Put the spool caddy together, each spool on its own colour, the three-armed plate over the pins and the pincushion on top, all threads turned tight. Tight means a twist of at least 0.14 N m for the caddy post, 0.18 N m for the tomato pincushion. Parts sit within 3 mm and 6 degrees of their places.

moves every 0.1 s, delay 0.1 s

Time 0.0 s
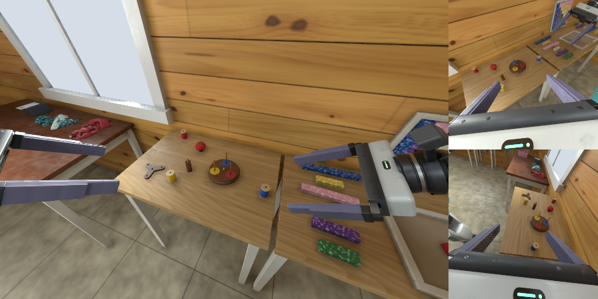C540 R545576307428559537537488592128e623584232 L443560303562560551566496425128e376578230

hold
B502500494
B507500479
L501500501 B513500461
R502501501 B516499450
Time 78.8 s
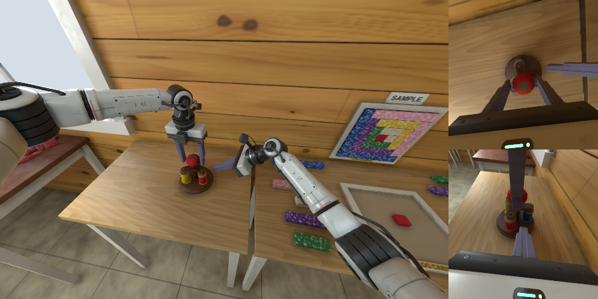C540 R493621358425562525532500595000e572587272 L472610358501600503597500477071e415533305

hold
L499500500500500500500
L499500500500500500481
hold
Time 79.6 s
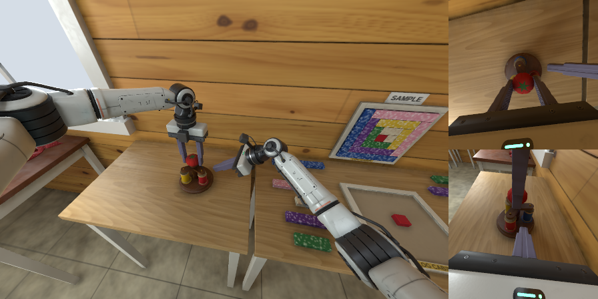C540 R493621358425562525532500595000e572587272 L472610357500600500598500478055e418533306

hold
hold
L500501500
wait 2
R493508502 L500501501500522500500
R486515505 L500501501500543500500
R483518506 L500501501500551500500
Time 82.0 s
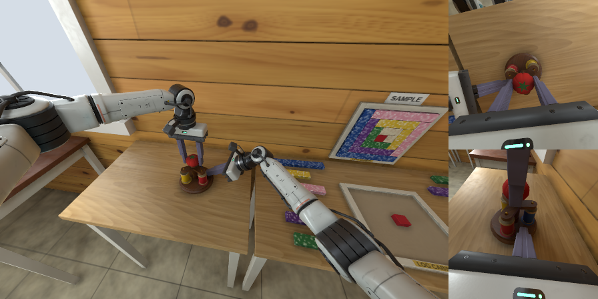C540 R484631361425561526532499595000e562585274 L472611358500600500404500529055e417537306

hold
hold
L500500501500496501500
L500500501500477501500
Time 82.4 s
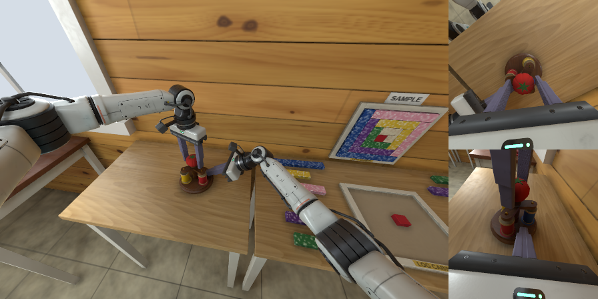C540 R484631361425561526532499595000e562585274 L472611357500600500416500554066e417537306

L500500501500457500500e501495500
L499500501500448500500
L499500501500446500500
L500501501500446500500
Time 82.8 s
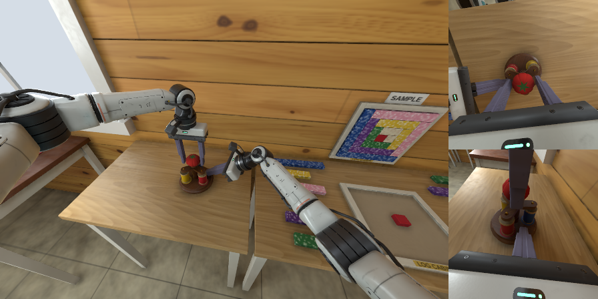C540 R484631361425561526532499595000e562585274 L472611358500600500400500504066e418536306

L500501501500446500500
L500500500500446500500
L500500500500446500500
L500500501500446500500
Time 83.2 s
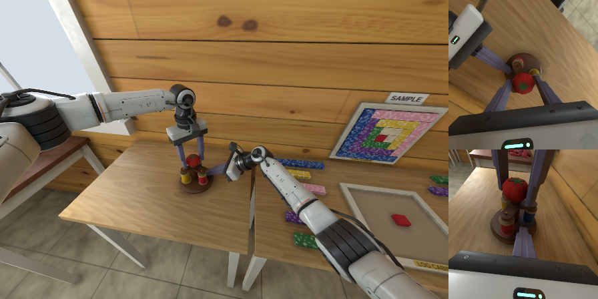C540 R484631361425561526532499595000e562585274 L472611358500600500428500430066e418536306

L500500501500446500500e501496500
L500500500501446500500
L500500500501446500500
L499501500500446500500
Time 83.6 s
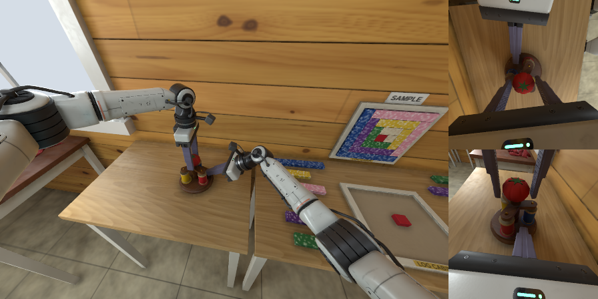C540 R484630361425561526532499595000e562585274 L472610358500600500501500400066e418534306

L500501501500446500500
L500501501500446500500e501496500
L500500500500446500500
L500500500500446500500
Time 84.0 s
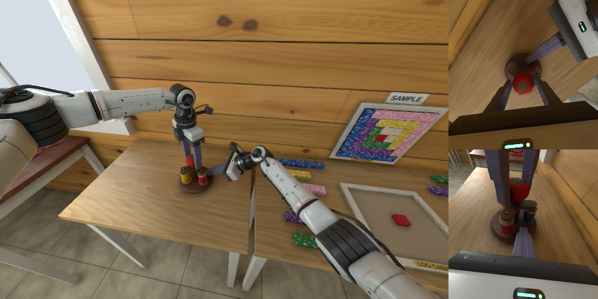C540 R484631361425561526532499595000e562585274 L471611358500600500574500432066e418534306

L500501501500446500500
L500500501500446500500
L500500500500446500500e501495500
L500500500500446500500
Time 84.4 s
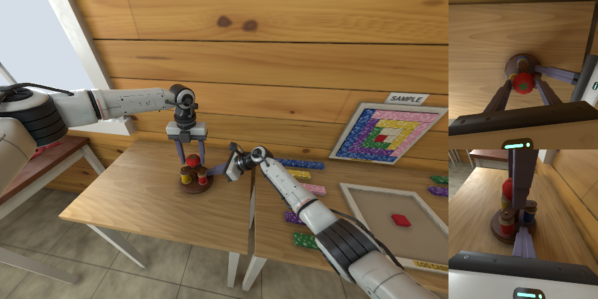C540 R484631361425561526532499595000e562585274 L471611358500600500600500507066e418533306

L500500501500446501500
L501500501500446500500
L501501500500446500500
L500501500500446500500
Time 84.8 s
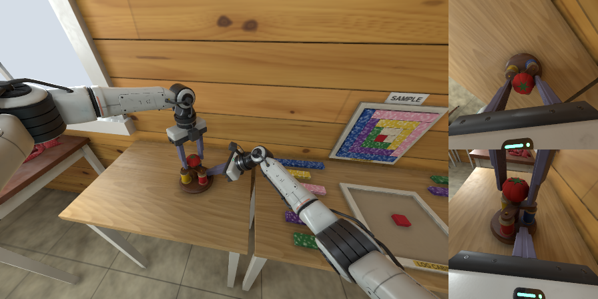C540 R484631361425561526532499595000e562585274 L472611358500600500563500577066e419531306

L500500501500446500500e502494500
L500500501500446500500
L500500500500450500500
L500501500500469500500
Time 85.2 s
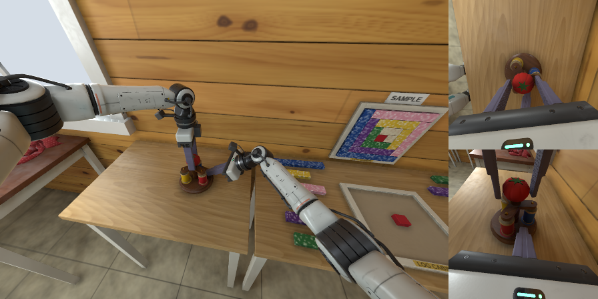C540 R484631361425561526532499595000e562585274 L472610358500600500487500599066e419529306

L499501501499489500500
hold
L500501500500500500485
hold
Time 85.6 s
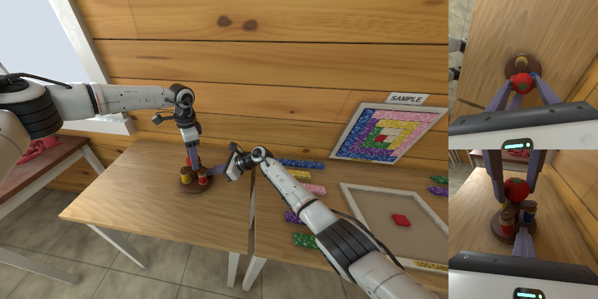C540 R484631361425561526532499595000e562585274 L472611358500600500460501592066e419529306

hold
hold
hold
hold
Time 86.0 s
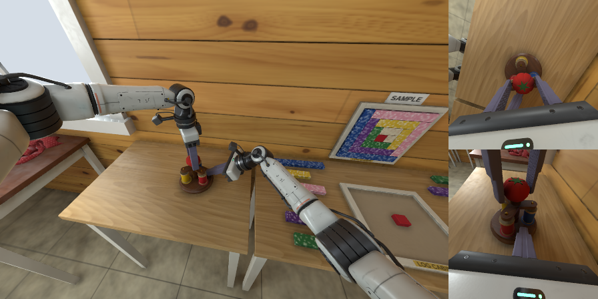C540 R484631361425561526532499595000e562585274 L472611358500600500460500592066e419529306

hold
hold
hold
L500500501500500500494
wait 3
L500500500500523500500
L500500500500545500500
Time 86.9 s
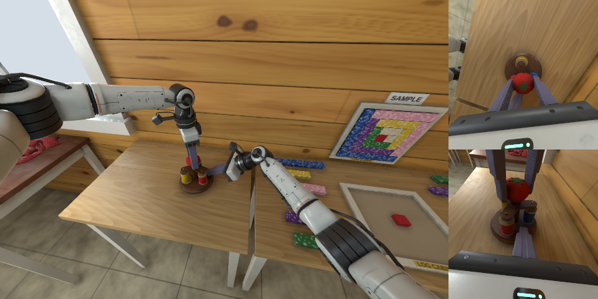C540 R484631361425561526532499595000e562585274 L472611358500600500460500592055e419529306

L500500501500553500500
L500500501500554500500
L500500500500554500500
L500500500500554500500
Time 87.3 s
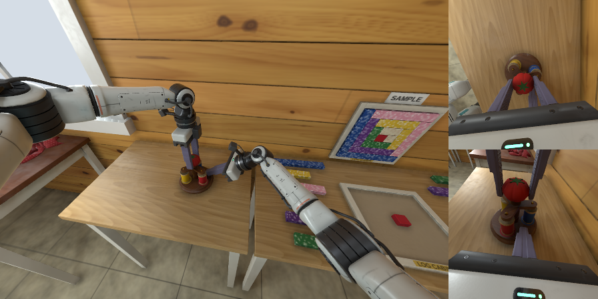C540 R484631361425561526532499595000e562585274 L472611358500600500532500595055e419531306

L500500500500554500500e501501501
L500500500499554500500
L500500500499554500500
L500500500500554500500
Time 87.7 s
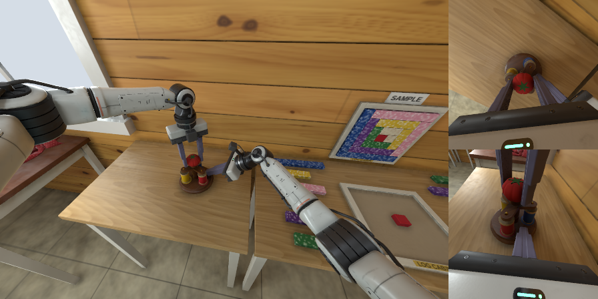C540 R484630361425561526532499595000e562585274 L472611358500600500591500542055e419532306

L500500500500554500500
L500500500499554500500
L500500500499554500500e501499500
L500500500500554500500
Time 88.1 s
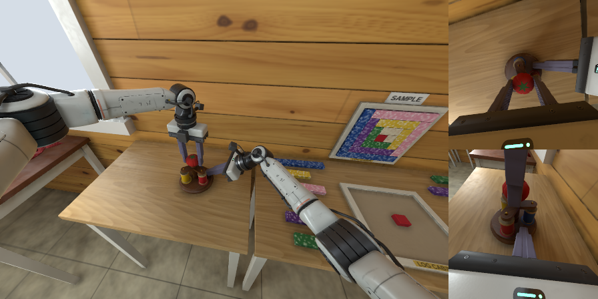C540 R484630361425561526532499595000e562585274 L472611358500600500593500463055e418534306

L500500500500554500500
L499500500499554500500
L499500500499554500500
L500500500499554500500
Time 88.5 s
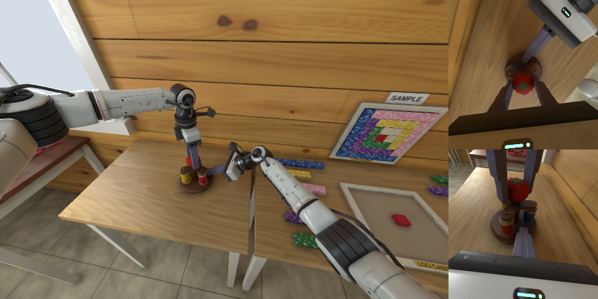C540 R484630361425561526532499595000e562585274 L472611358499600500537500407055e418534306

L500500500499554500500
L499500500499554500500
L499501500499554500500
L500501501499553500500e501499500
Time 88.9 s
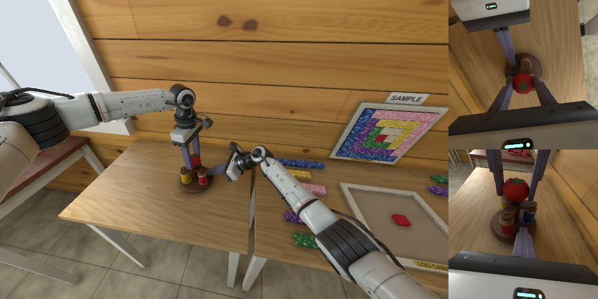C540 R484630361425561526532499595000e562585274 L472611358500600501458500409055e418536306

L500501501499553500500
L500501501499554500500
L499501501500554500500
L500501501500554500500
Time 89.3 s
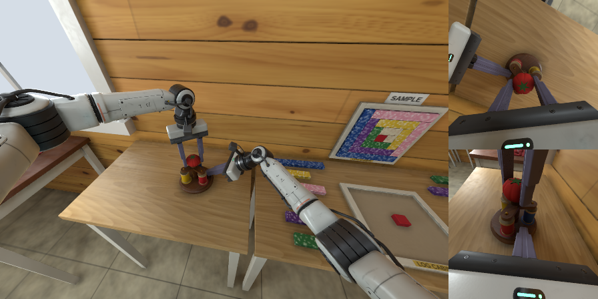C540 R484631361425561526532499595000e562585274 L472611358500600500405500467055e418536306

L500501501500554500500
L500501501500550500511
L500501501500532500500
hold
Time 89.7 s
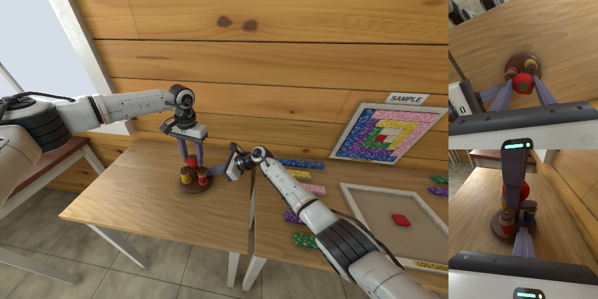C540 R484631361425561526532499595000e562585274 L472611358500600500410500544055e417537306

hold
L500500500500496500500
L500500500500478500500
L500500501500457500500e502495501
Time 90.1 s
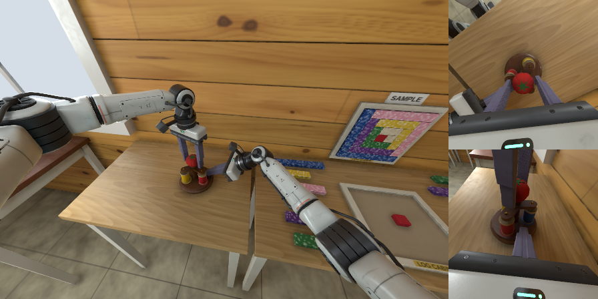C540 R484631361425561526532499595000e562585274 L472611358500600500414500551066e417538306

L500500501500447500500
L500500500500446500500
L500501500500446500500
L500501501500446500500
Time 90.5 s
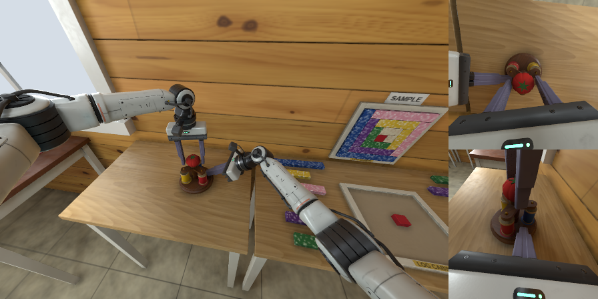C540 R484631361425561526532499595000e562585274 L472611358500600500402500482066e417536306

L500501500500446500500
L500500500500446500500
L500500501500446500500e501496500
L501500501500446500500
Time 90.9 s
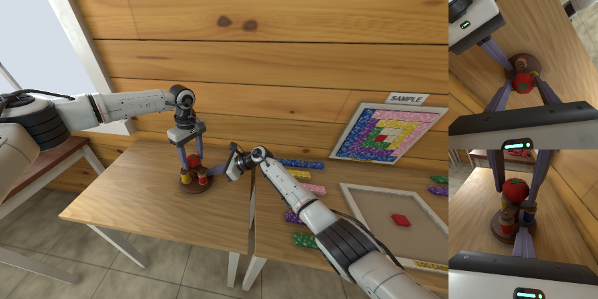C540 R484631361425561526532499595000e562585274 L472611358500600500445500416066e418536306

L500501500500446500500
L500501500500446500500
L500501500500446500500
L500500501500446500500e501496500
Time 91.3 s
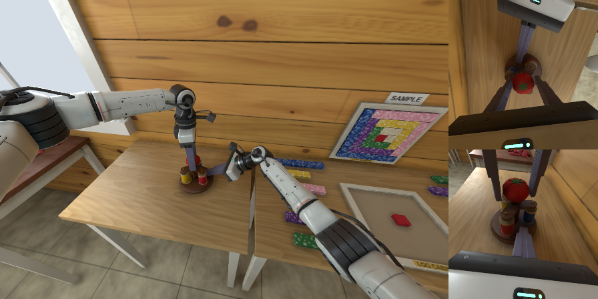C540 R484631361425561526532499595000e562585274 L472611358500600500523500403066e418535306

L500500501500446500500
L500500500500446500500
L500501500500446500500
L500501501500446501500
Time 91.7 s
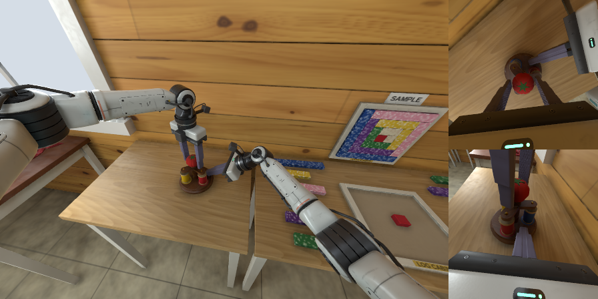C540 R484631361425561526532499595000e562585274 L472611357500600500587500450066e418534306

L500500501500446501500e501495499
L500500501500446500500
L501500500500446500500
L500501500500446500500
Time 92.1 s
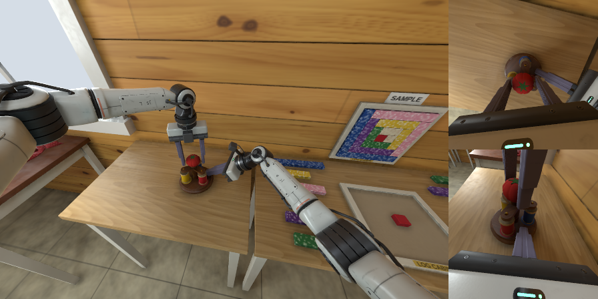C540 R484631361425561526532499595000e562585274 L472611358500600500596500529066e419532306

L500501500500447500500
L500501501500446500500e502494500
L500500501500446500500
L500500501500446501500
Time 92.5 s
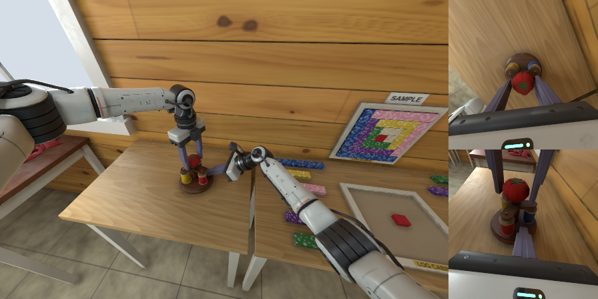C540 R484631361425561526532499595000e562585274 L472611358500600500545500589066e419531306

L500501500500446501500
L500500500500450500500
L500500500500469500500
L500501501500489500500
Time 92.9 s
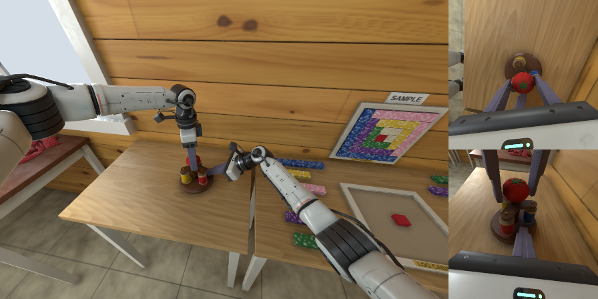C540 R484630361425561526532499595000e562585274 L472611358500600500469500595066e419529306

hold
L500501500500500500485
hold
hold
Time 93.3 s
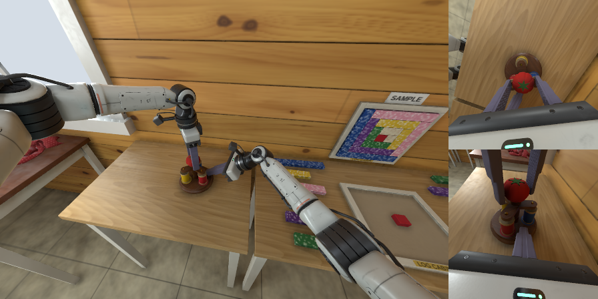C540 R484630361425561526532499595000e562585274 L472611357500600500459500591066e420529306

hold
hold
L500500500
hold
L500500500499500500494
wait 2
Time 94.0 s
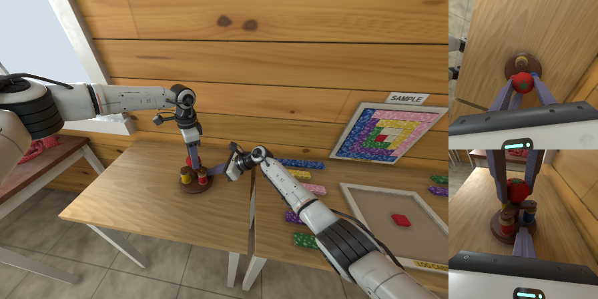C540 R484630361425561526532499595000e562585274 L472611358500600500459500591055e420529306

L500500500499522500500
L500500500499545500500
L500500500499554499500
L500500500499554499500
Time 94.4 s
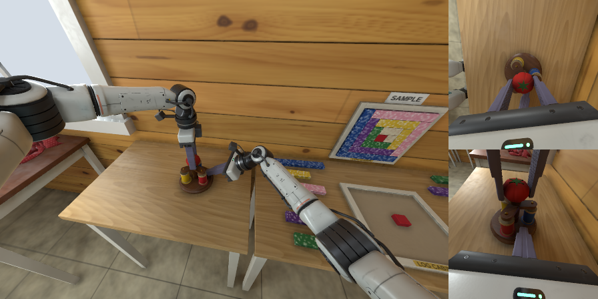C540 R484630361425561526532499595000e562585274 L472611358500600500501500600055e419530306

L500500501499554500500
L500500501500554500500e502499501
L500500501500554500500
L501500501500554500500
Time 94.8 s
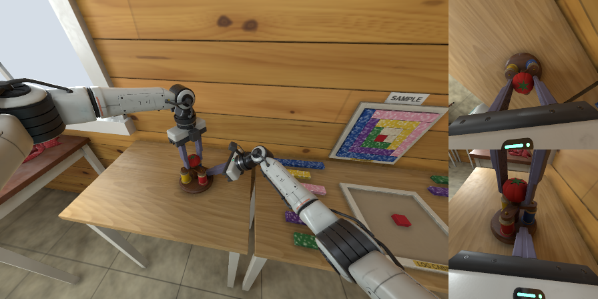C540 R484631361425561526532499595000e562585274 L472611357500600500573500568055e419531306

L501500501500554500500
L501500501500554500500
L501500501500554500500
L501501501500554500500
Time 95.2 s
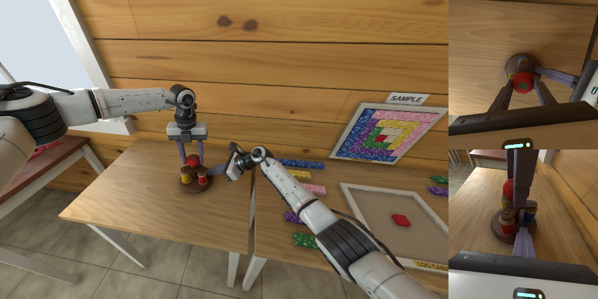C540 R484631361425561526532499595000e562585274 L472611358500600500600500494055e419533306

L501501501500555500500
L502501501500555500500
L502501500500554500500
L502501500500554500500
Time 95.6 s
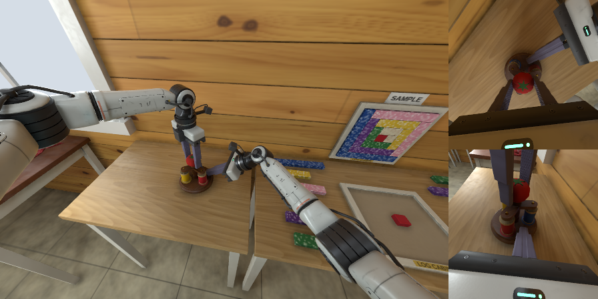C540 R484631361425561526532499595000e562585274 L471611358499600500564500423055e418534306

L502501500499554499500e502499501
L502501500499554499500
L503501500500555500500
L503501500500555500500
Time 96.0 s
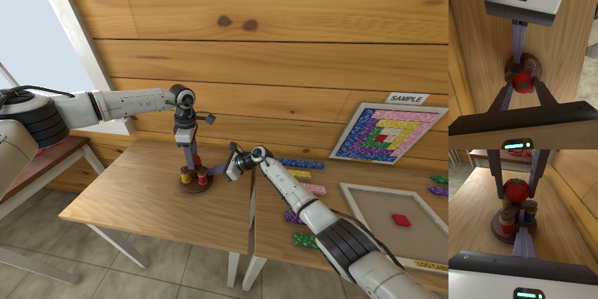C540 R484630361425561526532499595000e562585274 L471611358499600500488500401055e418534306

L503501499499554499500
L503501499499554499500
L503501499499555499500
L503501499499555500500
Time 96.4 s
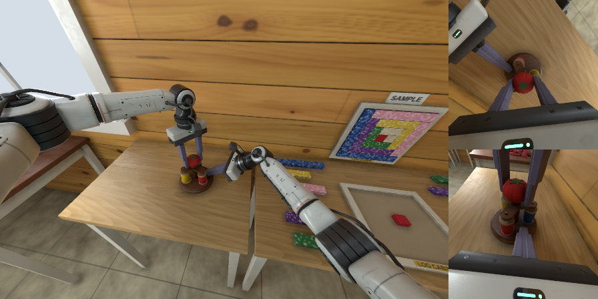C540 R484630361425561526532499595000e563585274 L471611358500600501420500440055e418536306

L502501499499554500500
L502501499499554500500e501498500
L502501499499554500500
L502501499499551500511
